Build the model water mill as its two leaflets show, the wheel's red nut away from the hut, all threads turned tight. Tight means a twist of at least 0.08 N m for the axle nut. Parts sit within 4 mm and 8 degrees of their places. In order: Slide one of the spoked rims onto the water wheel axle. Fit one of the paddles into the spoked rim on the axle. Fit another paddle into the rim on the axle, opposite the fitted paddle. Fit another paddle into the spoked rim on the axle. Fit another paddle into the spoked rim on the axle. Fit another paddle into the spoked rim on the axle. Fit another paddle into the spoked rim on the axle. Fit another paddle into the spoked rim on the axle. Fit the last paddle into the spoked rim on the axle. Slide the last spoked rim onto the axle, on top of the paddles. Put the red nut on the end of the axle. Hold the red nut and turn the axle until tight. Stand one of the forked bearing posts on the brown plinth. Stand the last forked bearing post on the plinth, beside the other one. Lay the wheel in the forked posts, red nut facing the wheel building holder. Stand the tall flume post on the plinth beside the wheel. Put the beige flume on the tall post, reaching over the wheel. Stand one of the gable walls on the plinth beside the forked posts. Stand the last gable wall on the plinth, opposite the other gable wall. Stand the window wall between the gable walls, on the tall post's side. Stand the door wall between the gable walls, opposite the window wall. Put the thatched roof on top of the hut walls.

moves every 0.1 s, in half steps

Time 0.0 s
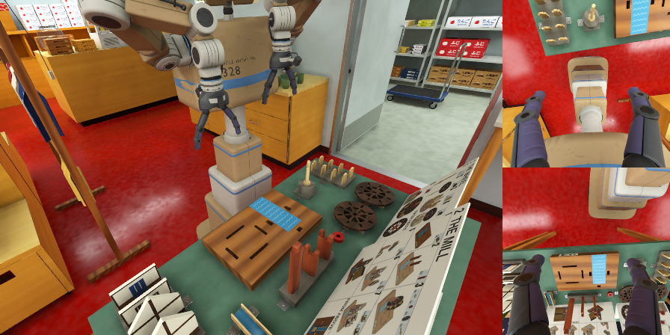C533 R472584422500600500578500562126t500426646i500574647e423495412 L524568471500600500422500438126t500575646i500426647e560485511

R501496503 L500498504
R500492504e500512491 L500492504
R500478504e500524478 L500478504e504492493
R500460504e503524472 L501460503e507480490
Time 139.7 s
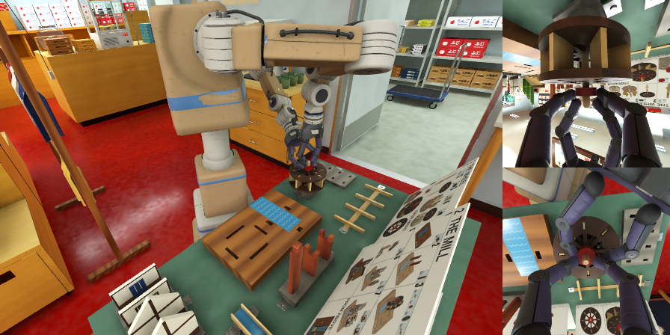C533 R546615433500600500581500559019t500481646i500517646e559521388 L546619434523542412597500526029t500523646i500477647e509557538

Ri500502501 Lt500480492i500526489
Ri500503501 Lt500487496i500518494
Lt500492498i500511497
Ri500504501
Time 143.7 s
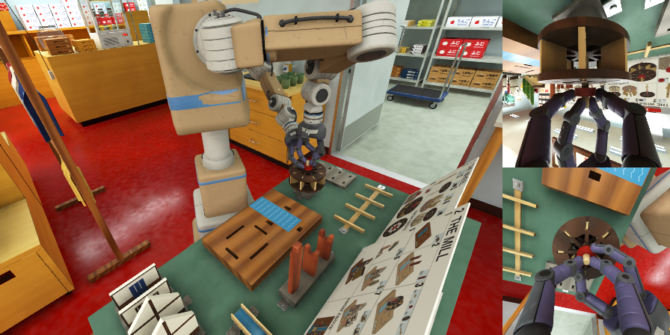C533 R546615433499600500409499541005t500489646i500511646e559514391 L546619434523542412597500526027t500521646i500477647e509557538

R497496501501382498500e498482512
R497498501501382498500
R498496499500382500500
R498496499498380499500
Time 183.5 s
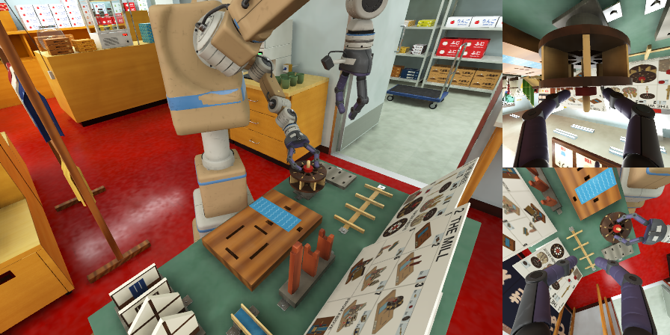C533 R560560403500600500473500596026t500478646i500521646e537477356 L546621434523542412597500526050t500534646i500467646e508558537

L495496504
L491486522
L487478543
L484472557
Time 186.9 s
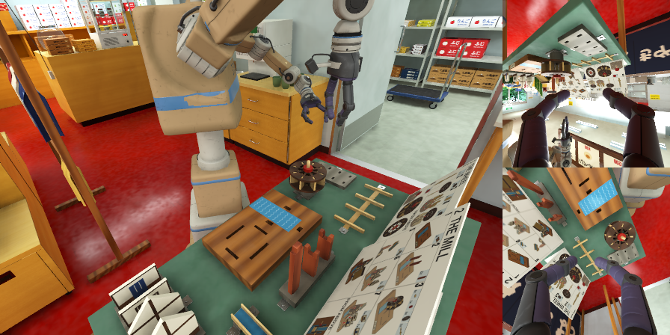C533 R547559392500600500484500599026t500478646i500521646e522477348 L568606498514542410599500515051t500534646i500466646e506540567

B473502434
B473502434
B477502442
B482502455
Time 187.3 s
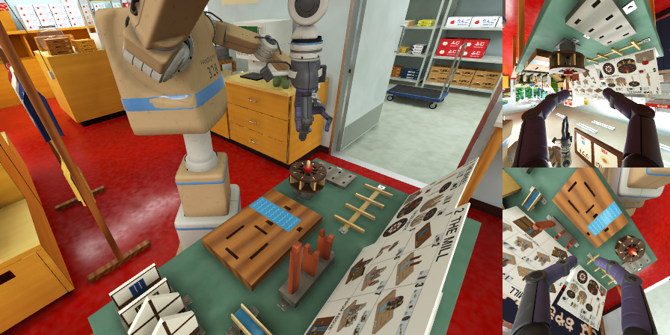C533 R524559376501600500502500600026t500478646i500521646e491477338 L563606476497542409600500497051t500534646i500466646e515540555

B488501471
B495500487
B500498489
B503494481
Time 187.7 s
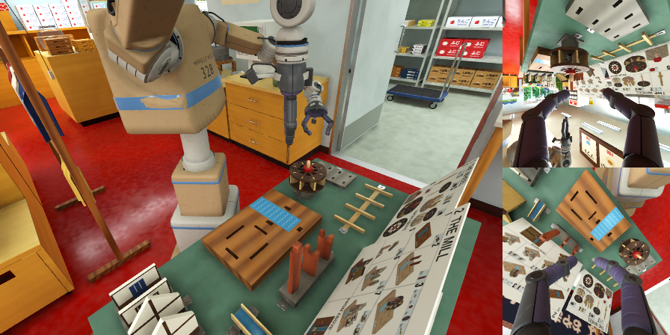C533 R519559372500600500507500600026t500478646i500521646e481477336 L563606470493542409600500492051t500534646i500466646e518541550

B505490468
R494498495502500501500 B506487456
B506485445
B507482436
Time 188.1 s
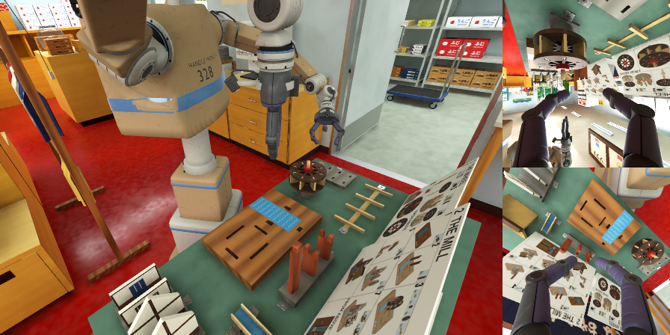C533 R508559357500600500521500598026t500478646i500521646e468477327 L566606448480542411598500478051t500534646i500466646e531540536

B508480429
B509478423
B509477420
B509477419
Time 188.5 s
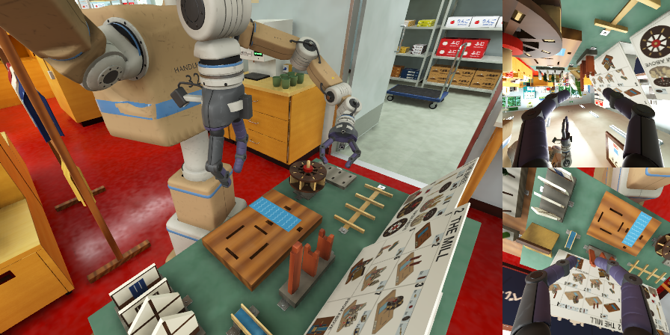C533 R487559335500600500542500591026t500478646i500521646e442477315 L564606411461542418590500457051t500534646i500466646e549540505

B508478421
B508478424
B508479428
B507482436
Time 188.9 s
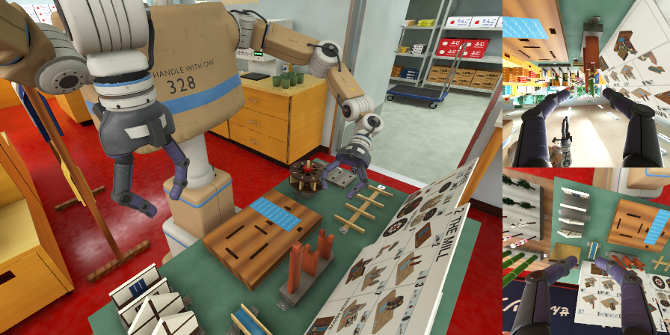C533 R463559320500600501560499580026t500478646i500521646e413477310 L553606378444542428579500439051t500534646i500466646e560540472

B506485446
B505488456
B504491469
B502495481
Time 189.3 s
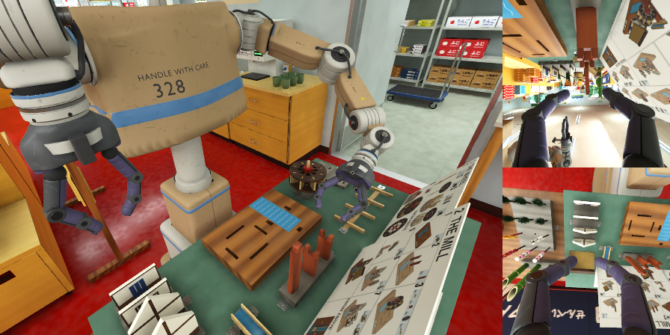C533 R448559314500600500569500572026t500478646i500521646e396477310 L545606361437542435571500430051t500534646i500466646e563540451

hold
hold
hold
hold
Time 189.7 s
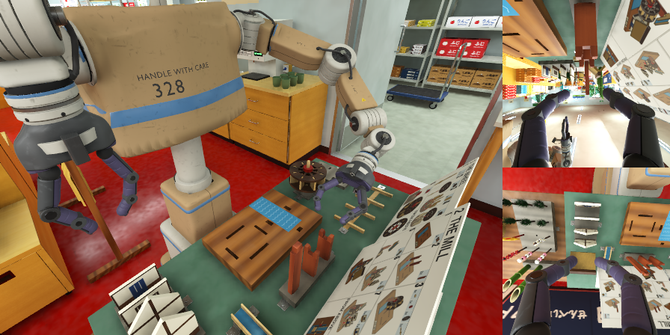C533 R448559314500600500570500572026t500478646i500521646e394477310 L545606360436542436571500430051t500534646i500466646e563540449

hold
L496492498508500493500
L496488495516500483500
L494486495525500475500
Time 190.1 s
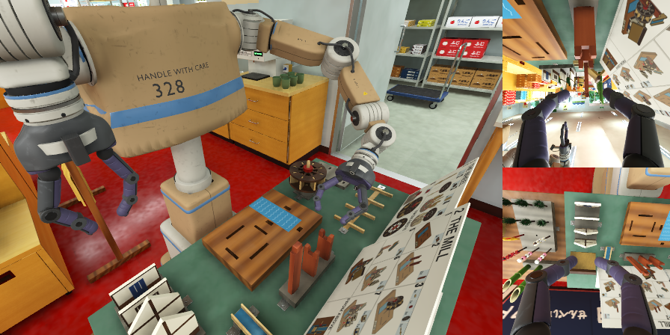C533 R448559314500600500570500572026t500478646i500521646e395477310 L545605359440551439571500430051t500534646i500466646e564536448

L493492496535502469500
L495494497540502462500
L496496495541502461500e477430436
L493500496539502460500
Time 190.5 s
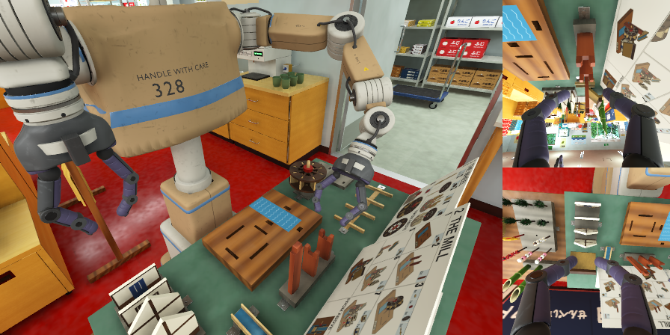C533 R448559314500600500570500572026t500478646i500521646e395477310 L544606359456579457571500429051t500534646i500466646e563520439

L491502495539502460500e454454419
L493504496535502464500e451470422
L495506497528502472500e450490433
L496516500518500482500
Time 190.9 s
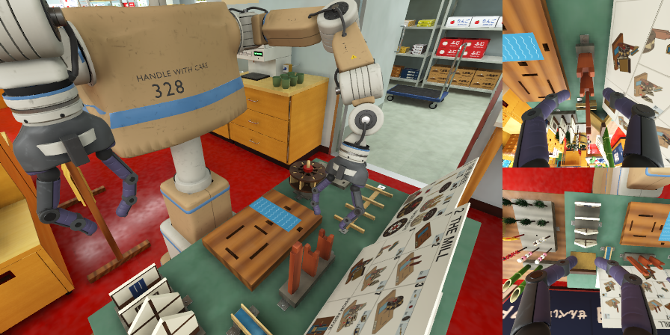C533 R447560314500600500570500572026t500478646i500521646e395477310 L544608358476594477570500428051t500534646i500466646e554513425

L495524502
L498518504
hold
L498500504
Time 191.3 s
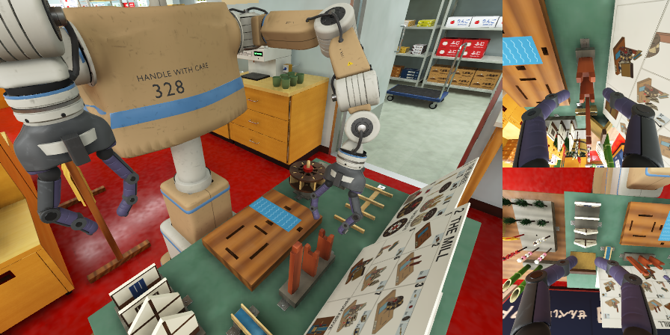C533 R448559314500600500570500572026t500478646i500521646e395477310 L544611358478595478570500428051t500534646i500466646e551515423

hold
hold
hold
hold
L500512504
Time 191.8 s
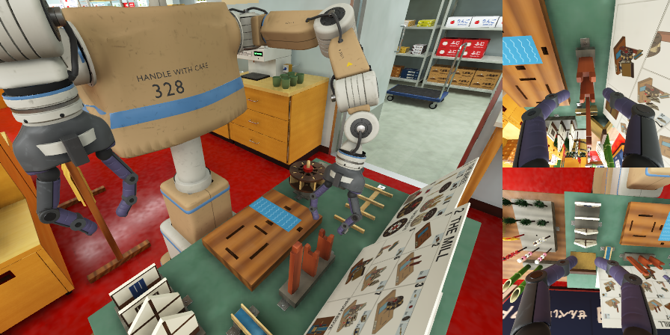C533 R448559314500600500570500572026t500478646i500521646e395477310 L543612358478595478570500428051t500534646i500466646e551516423

L498526504
L496534503
L497536501e489538487
L499536502e489544492
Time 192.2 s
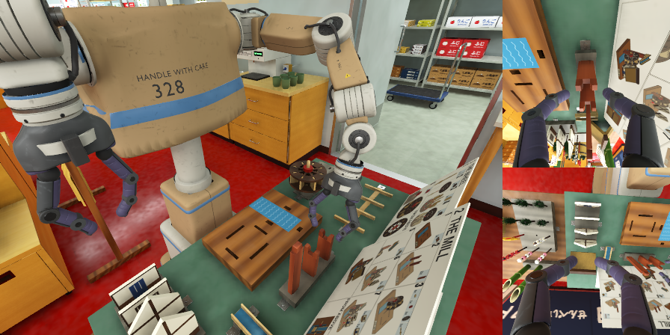C533 R448559314500600500570500572026t500478646i500521646e395477310 L543619358477595478570500428051t500534646i500466646e550521421

L500530504t500495500i500505500e491538495
L499518506
Lt500495500
L498498504501500498500t500495500i500505500
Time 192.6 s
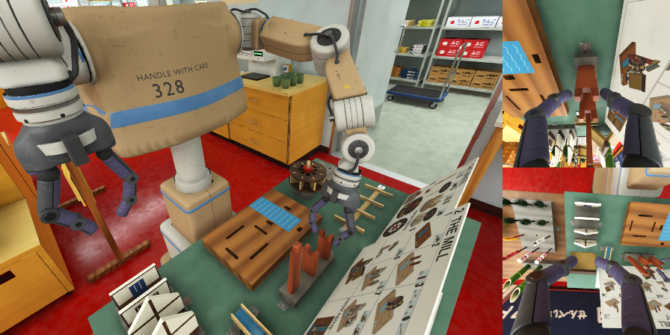C533 R448559314500600500570500572026t500478646i500521646e395477310 L543623358478595478570500428042t500529646i500470646e549526421

Lt500495500i500505500
Lt500495500i500505500
Lt500495500i500504500
Lt500498499
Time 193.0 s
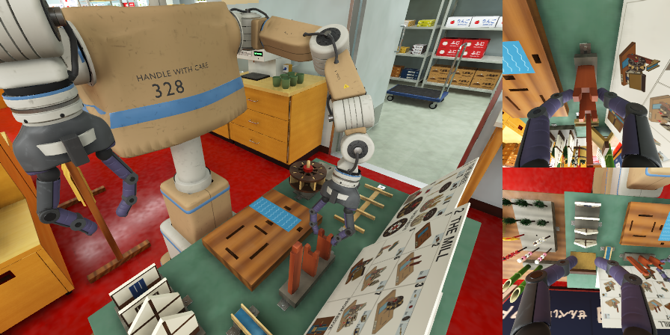C533 R448559314500600500570500572026t500478646i500521646e395477310 L543623358478595479570500428033t500524647i500474647e549526421

Lt500493497i500510497
Lt500489496i500518494
Lt500487496i500520493
Lt500487496
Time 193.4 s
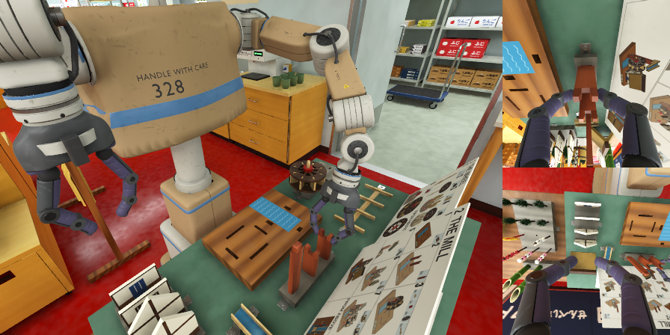C533 R448559314500600500570500572026t500478646i500521646e395477310 L543623358478595479570500428030t500523646i500476646e549526421

L500494504
L500482504
L500468504
L499458506
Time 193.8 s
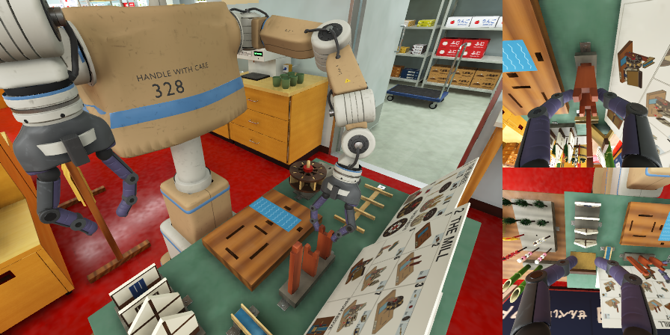C533 R448559314500600500570500572026t500478646i500521646e395477310 L543619358478595479570500428030t500523646i500476646e550524421

L497452514
L487448545
L479448579500498500500
L466456607
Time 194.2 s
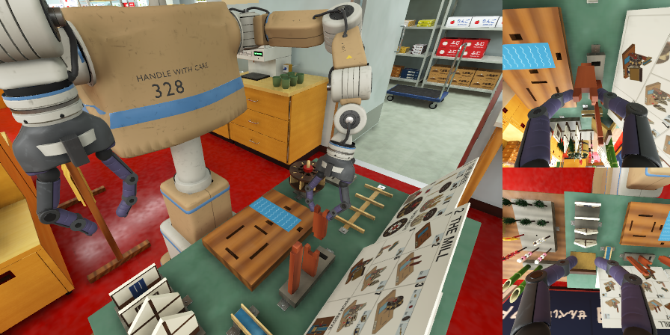C533 R448559314500600501570500572026t500478646i500521646e395477310 L540609368479595478571499429030t500523646i500476646e557515430

L456468622
L450482630e539480589
L449496622501502503500
L450508612
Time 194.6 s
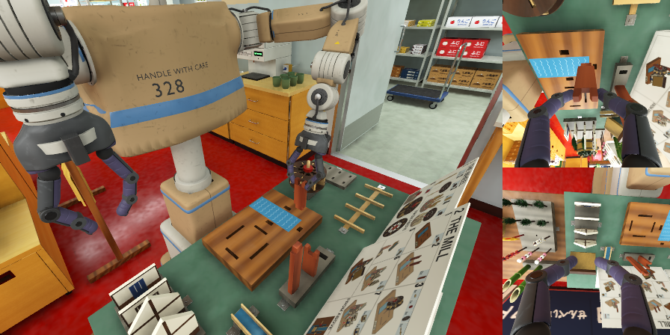C533 R448559314500600501570500572026t500478646i500521646e395477310 L531606394479595477570498429030t500523646i500476646e567510449

L456518592
L472526558
L487526525
L495518506
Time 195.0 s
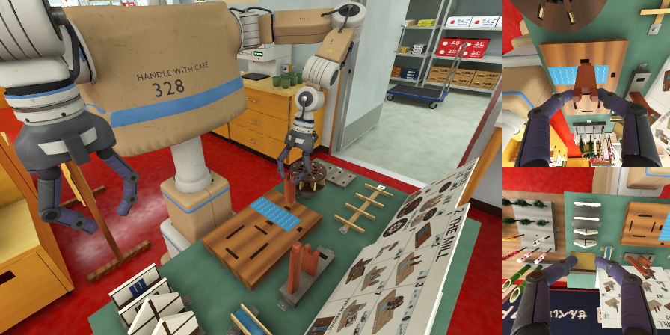C533 R448559314500600500570500572026t500478646i500521646e395477310 L526612404478595478570499429030t500523646i500476646e569515456

hold
hold
L498498504
hold
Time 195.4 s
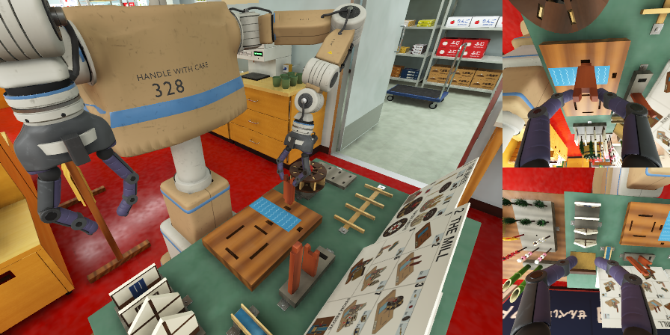C533 R448559314500600500570500572026t500478646i500521646e395477310 L526612404478595478570500429030t500523646i500476646e569516456

hold
hold
L499498502
hold
L500498500
hold
L499498502
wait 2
